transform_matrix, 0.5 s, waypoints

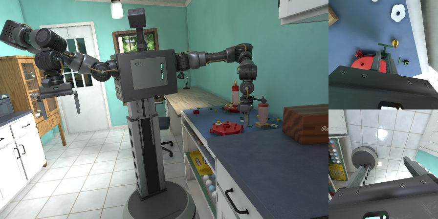R 316 -471 309, 0 0 -100, 0 -100 0, 110. L 444 426 88, 0 0 -100, 51 -86 0, 15. Base. Camera 1171 -406 481, -88 40 -25, 44 89 -10
right matrix: 1.000 0.000 0.000 0.316 0.000 -1.000 0.000 -0.471 0.000 0.000 -1.000 0.309; gripper: 0.110
left matrix: 0.862 0.507 0.002 0.444 0.507 -0.862 0.000 0.426 0.002 0.001 -1.000 0.088; gripper: 0.015
base: 0.000 0.000 0.000

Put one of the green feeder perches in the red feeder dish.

left matrix: 0.976 0.217 0.002 0.433 0.217 -0.976 0.001 0.406 0.002 -0.001 -1.000 0.075; gripper: 0.008
